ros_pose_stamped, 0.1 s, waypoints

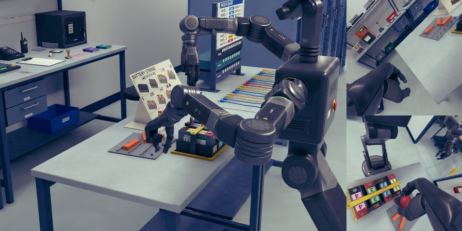R 490 -156 309, 17 -26 -95, -51 80 -31, 28, tips 15 25 124, 23 66 125, 6 71 125, -10 40 63, -21 39 56. L 367 371 201, 0 0 -100, -99 17 0, 6, tips 16 -32 124, 16 -62 126, 6 -43 74, -10 -40 66, -22 -39 59. Base. Camera -306 1658 792, 42 -85 -31, -90 -44 0
right_pose: {position: {x: 0.4898, y: -0.1564, z: 0.3086}, orientation: {x: -0.274, y: 0.949, z: -0.150, w: 0.045}}
right_gripper: {position: 0.0280}
right_thumb: {thumb_x: 0.0150, thumb_y: 0.0254, thumb_z: 0.1238}
right_index: {index_x: 0.0231, index_y: 0.0663, index_z: 0.1246}
right_middle: {middle_x: 0.0059, middle_y: 0.0705, middle_z: 0.1250}
right_ring: {ring_x: -0.0101, ring_y: 0.0401, ring_z: 0.0628}
right_little: {little_x: -0.0210, little_y: 0.0394, little_z: 0.0561}
left_pose: {position: {x: 0.3665, y: 0.3712, z: 0.2006}, orientation: {x: 0.646, y: -0.764, z: 0.000, w: 0.002}}
left_gripper: {position: 0.0060}
left_thumb: {thumb_x: 0.0155, thumb_y: -0.0319, thumb_z: 0.1240}
left_index: {index_x: 0.0159, index_y: -0.0625, index_z: 0.1257}
left_middle: {middle_x: 0.0062, middle_y: -0.0433, middle_z: 0.0739}
left_ring: {ring_x: -0.0098, ring_y: -0.0404, ring_z: 0.0656}
left_little: {little_x: -0.0216, little_y: -0.0393, little_z: 0.0595}
base: {forward: 0.0000, left: 0.0000, turn_left: 0.000}

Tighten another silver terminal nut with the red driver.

right_pose: {position: {x: 0.4900, y: -0.1562, z: 0.3086}, orientation: {x: -0.131, y: 0.979, z: -0.154, w: 0.021}}
right_gripper: {position: 0.0132}
right_thumb: {thumb_x: 0.0161, thumb_y: 0.0380, thumb_z: 0.1210}
right_index: {index_x: 0.0224, index_y: 0.0609, index_z: 0.1238}
right_middle: {middle_x: 0.0061, middle_y: 0.0616, middle_z: 0.1231}
right_ring: {ring_x: -0.0101, ring_y: 0.0402, ring_z: 0.0613}
right_little: {little_x: -0.0205, little_y: 0.0402, little_z: 0.0546}
left_pose: {position: {x: 0.3660, y: 0.3720, z: 0.2008}, orientation: {x: 0.646, y: -0.763, z: 0.000, w: 0.002}}
left_gripper: {position: 0.0055}
left_thumb: {thumb_x: 0.0154, thumb_y: -0.0317, thumb_z: 0.1240}
left_index: {index_x: 0.0158, index_y: -0.0624, index_z: 0.1257}
left_middle: {middle_x: 0.0061, middle_y: -0.0433, middle_z: 0.0740}
left_little: {little_x: -0.0211, little_y: -0.0394, little_z: 0.0588}
base: {forward: 0.0002, left: 0.0004, turn_left: -0.001}
